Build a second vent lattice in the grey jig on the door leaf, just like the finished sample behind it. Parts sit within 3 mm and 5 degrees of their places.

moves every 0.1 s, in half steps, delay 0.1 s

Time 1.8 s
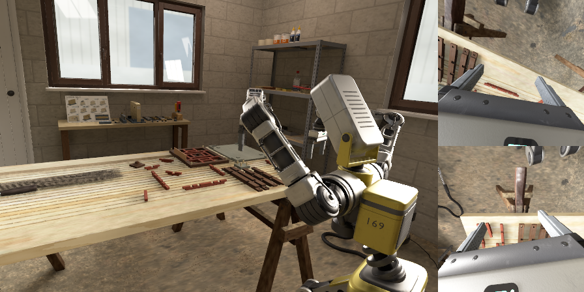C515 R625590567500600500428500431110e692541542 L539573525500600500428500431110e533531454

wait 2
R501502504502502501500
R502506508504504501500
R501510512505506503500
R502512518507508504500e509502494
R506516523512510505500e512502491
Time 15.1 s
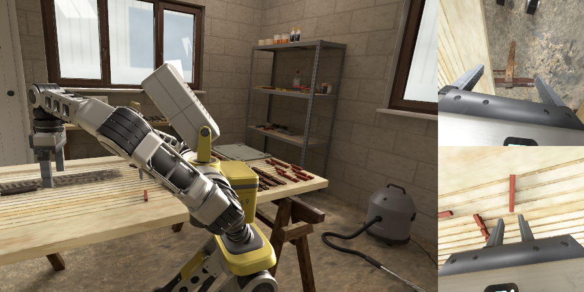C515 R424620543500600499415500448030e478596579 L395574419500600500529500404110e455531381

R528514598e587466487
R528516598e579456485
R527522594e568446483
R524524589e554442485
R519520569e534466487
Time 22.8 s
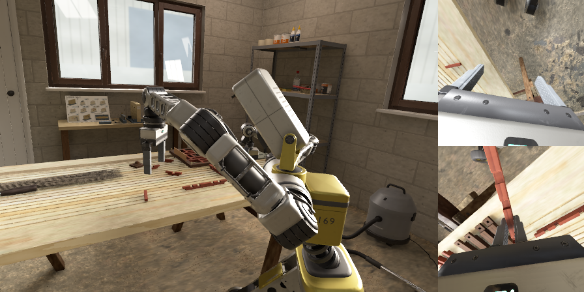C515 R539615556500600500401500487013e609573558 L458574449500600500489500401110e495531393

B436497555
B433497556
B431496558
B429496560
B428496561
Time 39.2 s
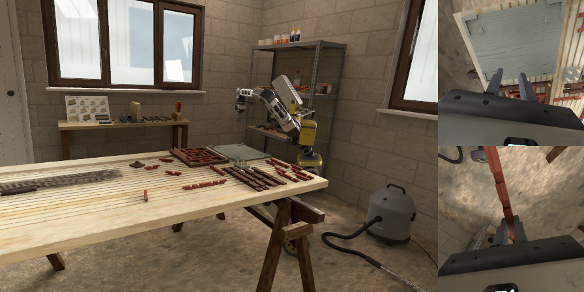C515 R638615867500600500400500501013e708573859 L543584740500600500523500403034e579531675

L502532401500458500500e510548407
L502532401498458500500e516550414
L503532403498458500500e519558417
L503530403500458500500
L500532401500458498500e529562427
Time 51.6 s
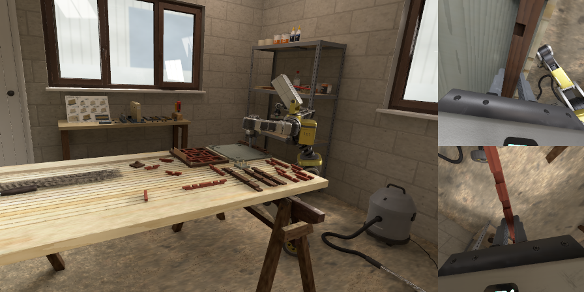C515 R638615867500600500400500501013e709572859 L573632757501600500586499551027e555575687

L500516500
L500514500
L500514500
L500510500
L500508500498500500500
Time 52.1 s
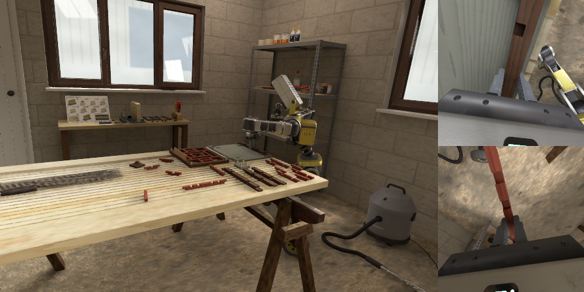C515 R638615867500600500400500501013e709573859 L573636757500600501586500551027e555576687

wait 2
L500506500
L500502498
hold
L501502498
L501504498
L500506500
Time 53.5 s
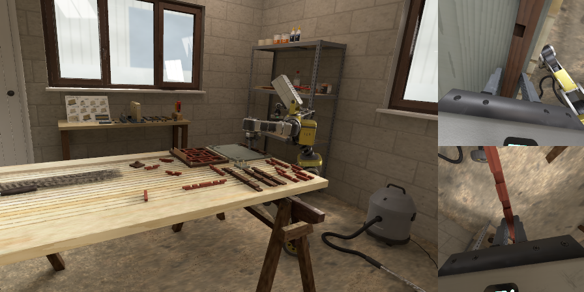C515 R638615867500600500400500501013e709573859 L573637757500600500586500551039e554576687

L500500500500500500500
L500488500
L500466500
L496446484500488500500
L491438457500468500500
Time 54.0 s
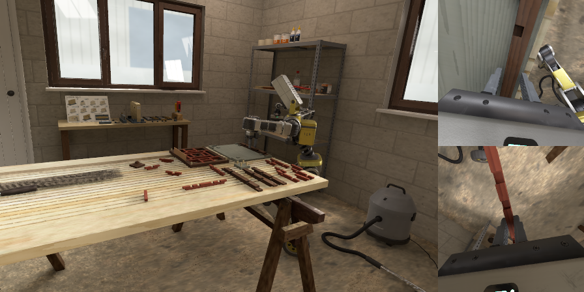C515 R638615867500600500400500501013e709573859 L573632757500600500585500552039e555575687

L485448430500452500500
L480470412500446500500
L478488402500442498500
L477496399500442498500
L477500399498442500500e561504398
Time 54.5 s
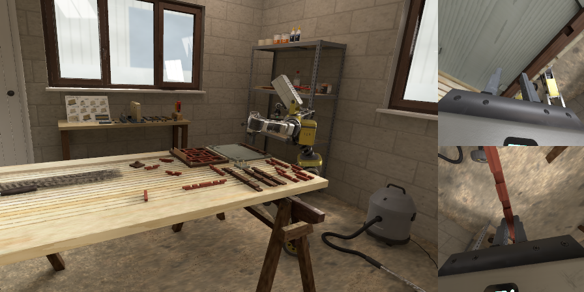C515 R638615867500600500400500501013e709573859 L568622735500600501552499585039e562571666

L477500399498442500500
L477500399500442500500
L477500399500442500500
L477500399498442500500
L477500399498442500500
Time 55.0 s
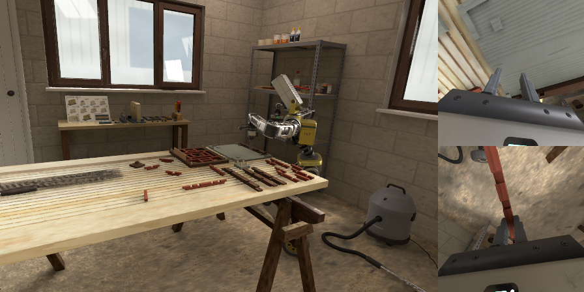C515 R638615867500600500400500501013e709572859 L563622707500600501500499600039e582574640

L477500399498442500500
L477500399500442498500
L477502399500442498500
L477502399498442500500
L477500399498442500500
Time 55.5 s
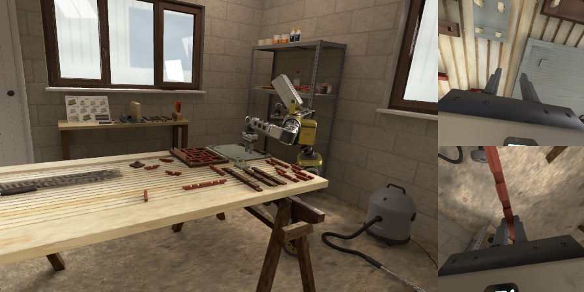C515 R638615867500600500400500501013e709572859 L556623680500600501447499585039e604579628

L477498399498442500500
L477500400498442500500
L477500400498442500500e528510497
L477500399500444500500e518510500
L477500399500444500500e512508499
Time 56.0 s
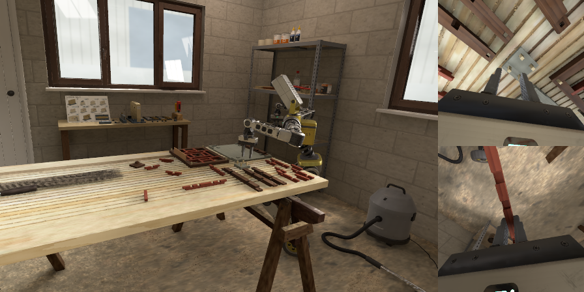C515 R638615867500600500400500501013e709572859 L551622652500600500411500545039e616582626

L475500399498442500500
L475500399498442500500
L477502400498442500500
L477504400498442500500
L476510401498442500500
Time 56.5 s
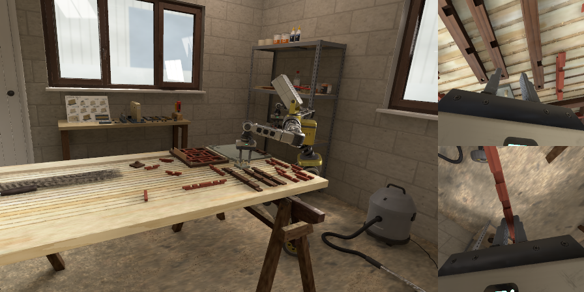C515 R638615867500600500400500501013e709572859 L545623625500600501400500492039e616582625

L474516401498442500500
L477518417498452500500
L484516442498466500500
L490510467498480500500
L495506487499492502500
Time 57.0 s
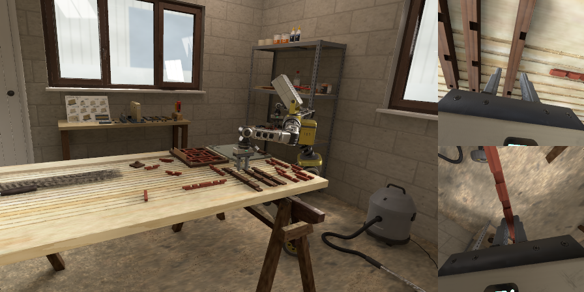C515 R638615867500600500400500501013e709572859 L540627603501600501413501451039e608580627

L498502499
hold
hold
hold
L496520509
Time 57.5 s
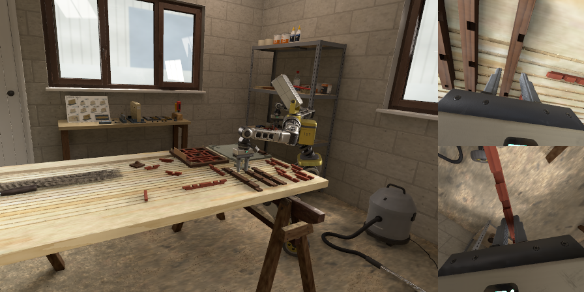C515 R638615867500600500400500501013e709572859 L540627603500600500414500449039e607580627

L492540516
L493548512
L497544505
L500534502
L500522500500500500500
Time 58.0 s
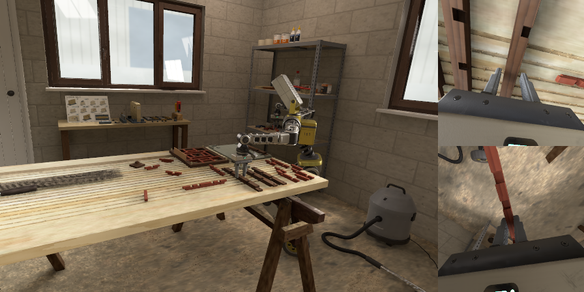C515 R638615867500600500400500501013e709572859 L539637605500600500414500449039e607581627

L500512500
hold
hold
hold
L500500500500500500460
hold
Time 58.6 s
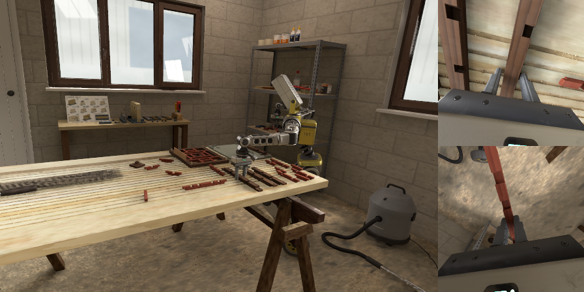C515 R638615867500600500400500501013e709572859 L539639605500600500414500449039e607581627

hold
hold
L500486500
L500462500
L500436502500510500500
L499420504500532500500
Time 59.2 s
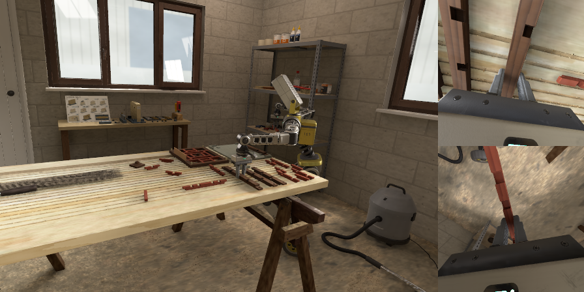C515 R638615867500600500400500501013e709572859 L539636605500600500414500449027e607581627

L498414509500548500500
L497414513500552498500
L495418522500554498500
L494422534500554500500
L494434549500554500500
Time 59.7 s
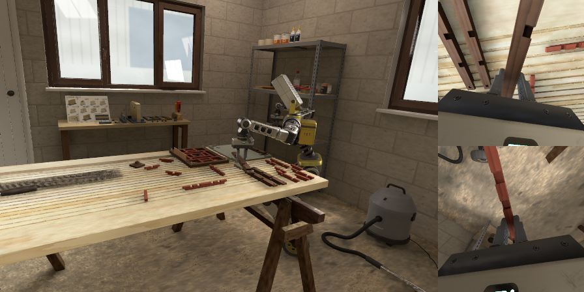C515 R638615867500600500400500501013e709572859 L538613608500600500401500488027e604579628

L491450564500554500500
L488470575500554500500
L487486581502554500500
L486496586502554500500
L486500586500554500500e485492508
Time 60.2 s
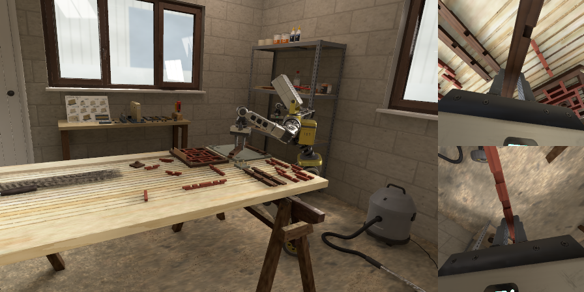C515 R638615867500600500400500501013e709572859 L535602625500600500408500538027e601578630

L486500584500554500500e484490510
L486500584502554500500e478488512
L486500586502554500500
L488498585500554500500
L488500585500554500500
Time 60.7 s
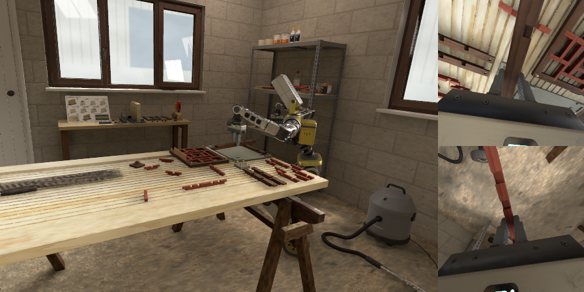C515 R638615867500600500400500501013e709572859 L531602649500600500439500579027e595575632

L486500586500554500500
L486500586500554500500
L486500584502554500500
L486498584502554500500
L486498586500554500500
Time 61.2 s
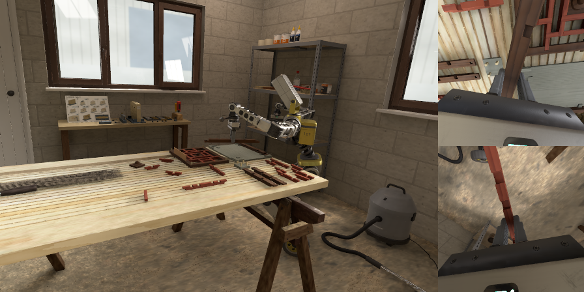C515 R638615867500600500400500501013e709572859 L527602672500600500486500599027e586573638

L486500586500554500500e460484537
L486500584500554500500
L488498583502554500500
L488500585502554500500
L486500586500554500500
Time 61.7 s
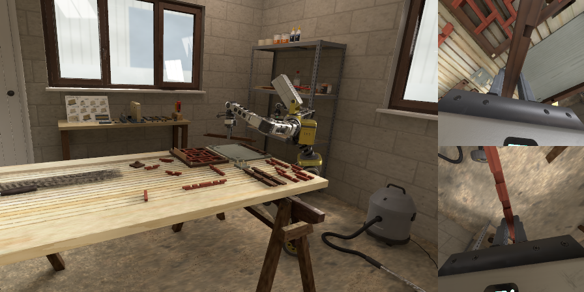C515 R638615867500600500400500501013e709572859 L524602695500600500537500593027e574570649

L486498584500554502500
L486498584500554502500
L487500581500552500500
L490500568500544500500
L493500545502528500500
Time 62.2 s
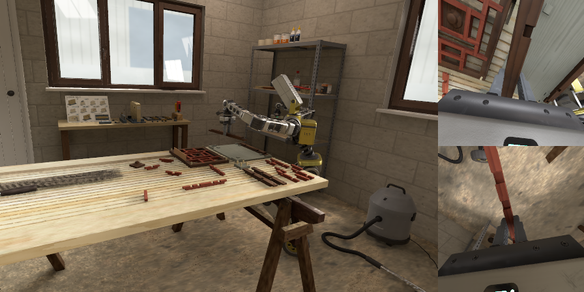C515 R638615867500600500400500501013e709572859 L520602718500600499578500563027e563568664

L498498523502514500500
L500498508500506500500
L500498502
L500500500
hold
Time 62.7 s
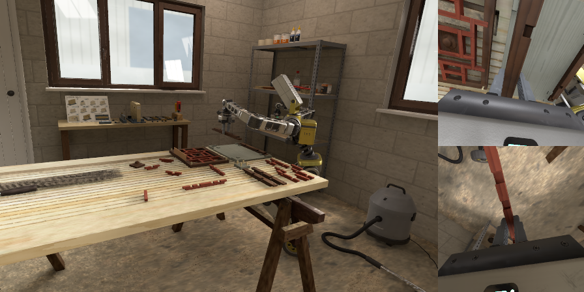C515 R638615867500600500400500501013e709572859 L519602724500600500586500551027e561568670

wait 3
L500516500
L500536500
L500560498
L500576500502500501500
L500582500e504526484
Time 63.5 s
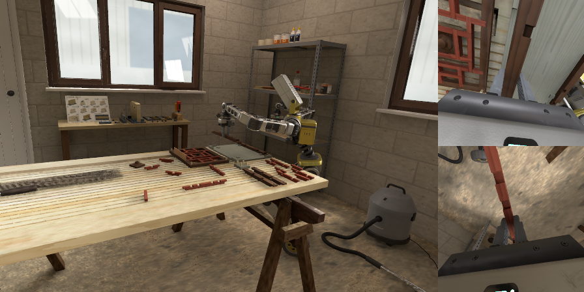C515 R638615867500600500400500501013e709572859 L519609724500600500586500551027e561571668

L500576500e502522491
L500554500e499524496
Re500498500 L500532500e500516498
L500514500
hold
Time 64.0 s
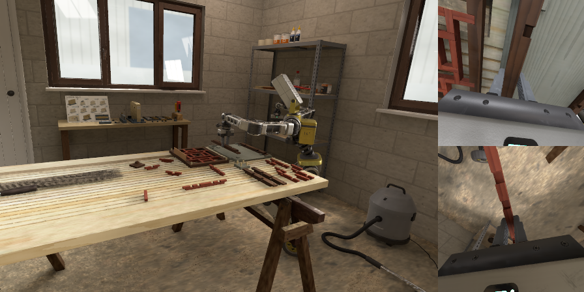C515 R638615867500600500400500501013e709572859 L519626724500600501586500551027e561577666

hold
hold
hold
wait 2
L500512500
L500526498
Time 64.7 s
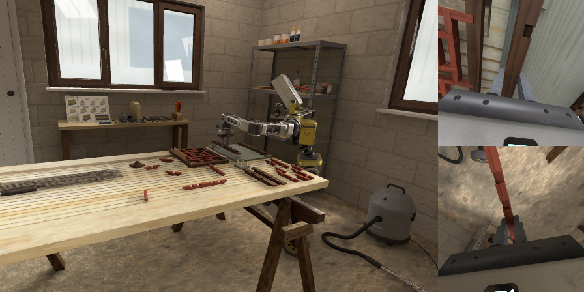C515 R638615867500600500400500501013e709572859 L519627724500600501586500551027e561578666

L501530498
L500526500
L500520500
L500516500
L500516500
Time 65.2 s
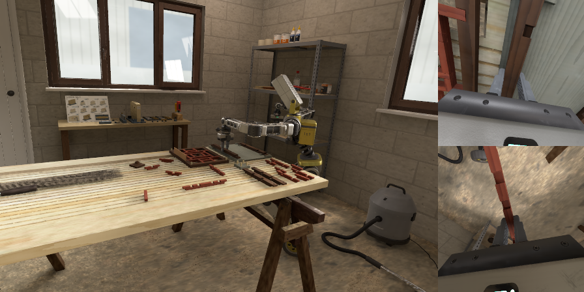C515 R638615867500600500400500501013e709572859 L519634724500600501586500551027e561580666

L500514500
L500510498
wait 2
L501504498
L501502498
L502500500
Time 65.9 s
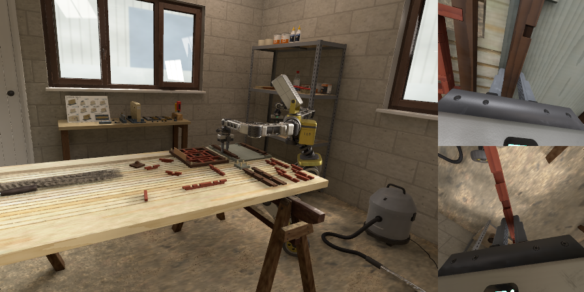C515 R638615867500600500400500501013e709572859 L519636724500600501586500551027e561581665

L500498502
L499498502
L497498503
L496498501
L498500499
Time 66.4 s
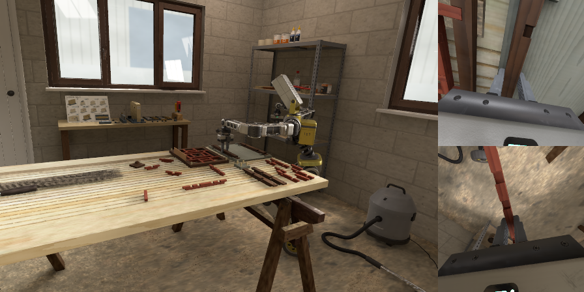C515 R638615867500600500400500501013e709572859 L519636724500600501586500551027e561581666

L500502498
L500506500
hold
L500504500
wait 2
L500504500500500500512
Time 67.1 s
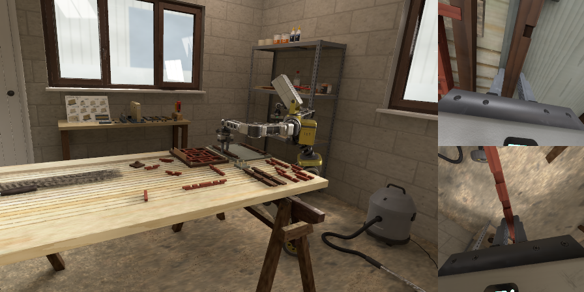C515 R638615867500600500400500501013e709572859 L519636724500600500586500551027e561582666

hold
hold
hold
L500486500
L500462498
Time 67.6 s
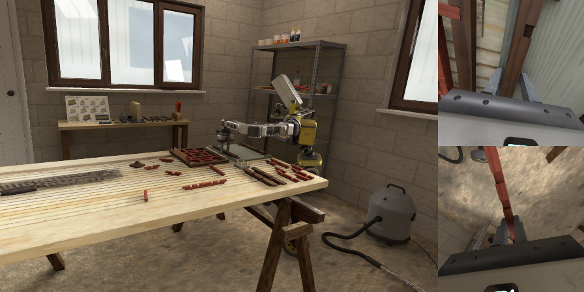C515 R638615867500600500400500501013e709572859 L519636724500600500586500551039e561581666

L506442482
L520434454
L529448427
L535472409
L539490400
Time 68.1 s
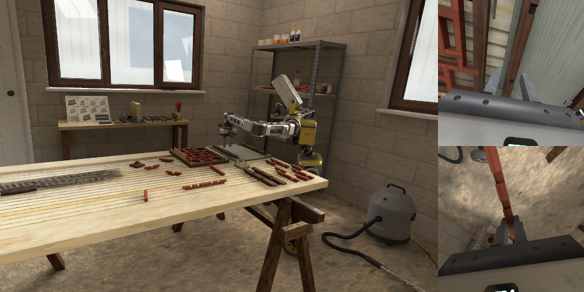C515 R638615867500600500400500501013e709572859 L523623713500600500586500551039e566577658

L541498397
L541500397
L541502397
L541500397
L539500398
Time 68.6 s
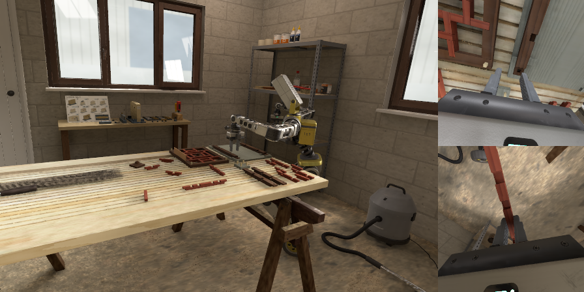C515 R638615867500600500400500501013e709572859 L534622685500600500586500551039e585579638

L539500398
L541500397
L541500397
L539500398
L538500396e572508482
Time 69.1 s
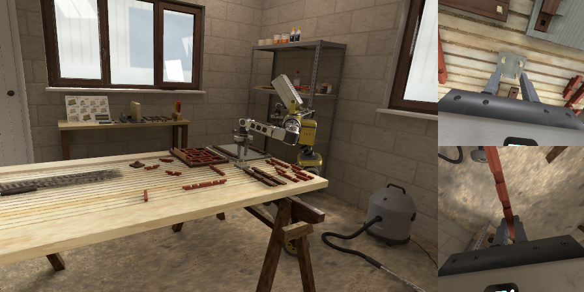C515 R638615867500600500400500501013e709572859 L545622657500600500586500551039e608580627

Re500502500 L540500395e567512490
L541502397e563510495
L539502398e557508496
L539508400
L539516400
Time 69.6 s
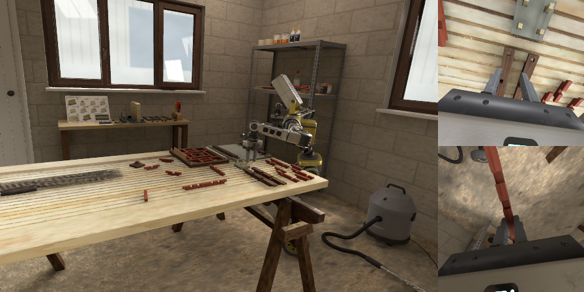C515 R638615867500600500400500501013e709572859 L556623629500600501586500551039e626582625

L534518413
L525518436
L514512464
L505506486
hold
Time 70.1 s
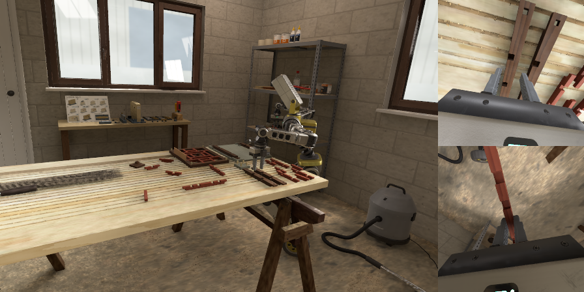C515 R638615867500600500400500501013e709572859 L563627612500600500586500551039e634582625

hold
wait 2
L506520490
L510542483e511508501
L509550485500502500500
L503544495
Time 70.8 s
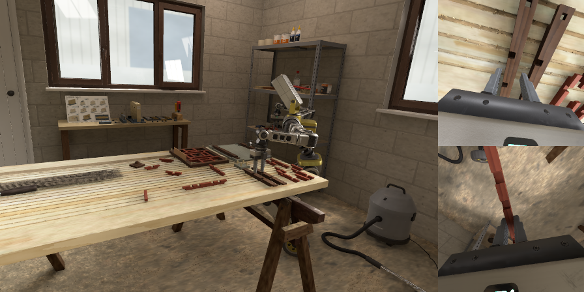C515 R638615867500600500400500501013e709572859 L565631610500600500586500551039e635583625

L502532500
L502522500
L500512500
hold
L500500500
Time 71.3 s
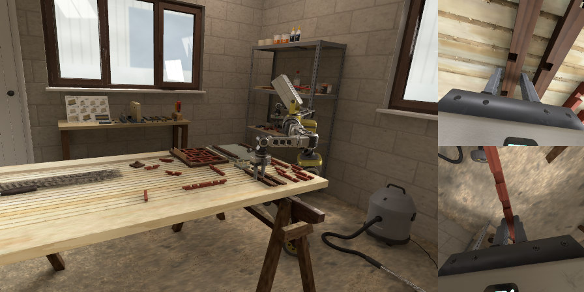C515 R638615867500600500400500501013e709572859 L565639609500600500586500550039e636583625

hold
L500500500500500500460
hold
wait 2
L500496500
L500476500
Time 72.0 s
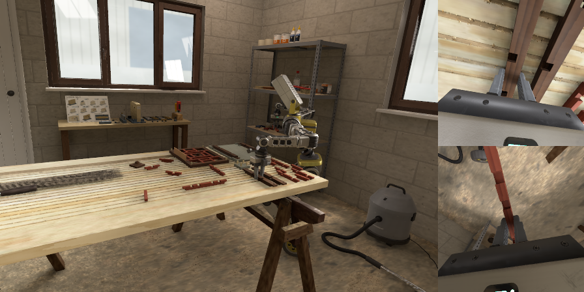C515 R638615867500600500400500501013e709572859 L565639609500600500586500550027e636583625

L499452504500498500500
L496432524500490500500e494502499
L487426548500480500500
L481446575500474500500
L478472594500474498500
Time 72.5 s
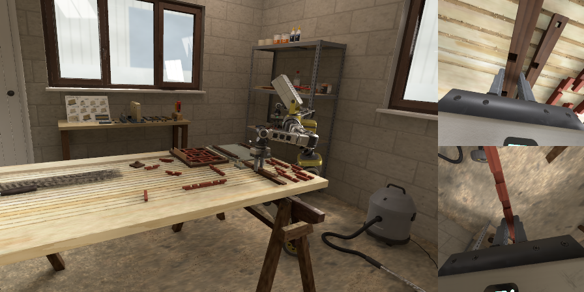C515 R638615867500600500400500501013e709572859 L564626615499600500582501557027e635583625

L477490600500474498500
L476496603502472500500
L476500603502472501500e457500502
L474500605502472501500e450500504
L474500605500472500500e441498504
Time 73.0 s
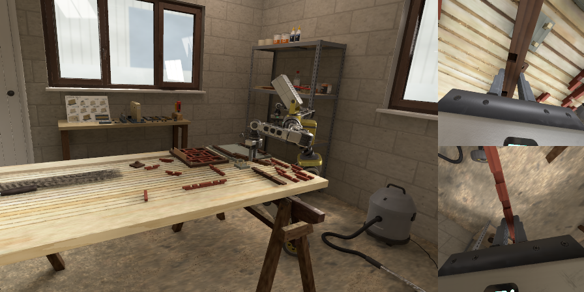C515 R638615867500600500400500501013e709572859 L557622641500600500565500576027e626582625

L476500603500472500500
L476500603502472500500
L476498603502472500500
L476500603500472500500
L476500603500474502500
